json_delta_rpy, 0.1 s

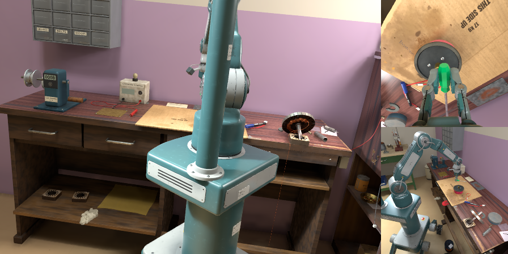R 384 -398 140, 1 0 -100, 99 -13 1, 14. Base. Camera -470 740 435, 60 -74 -31, -76 -65 9

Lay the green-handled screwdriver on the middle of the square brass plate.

{"arm": {"position": {"x": 18.1, "y": 15.8, "z": -2.6}, "rotation": {"roll": 0.0, "pitch": 0.1, "yaw": 5.6}, "grip": 0.00}}
